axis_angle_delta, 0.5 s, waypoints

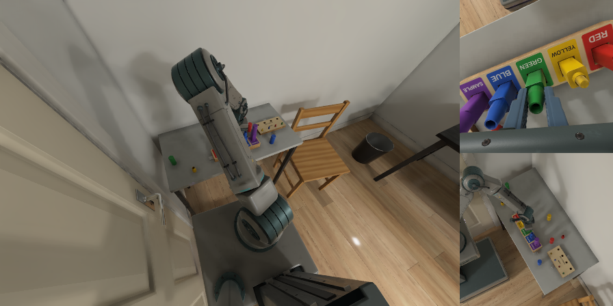R 516 -89 107, 0 0 -100, 23 97 0, 21. Base. Head -19 55. Camera -9 127 774, 54 -18 -82, -32 -95 0

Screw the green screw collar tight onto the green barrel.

position: -0.1 -0.1 -0.1; rotation: -0.01 0.01 1.00 37.7; gripper: 3.1
base: 0.0 0.0 0.0
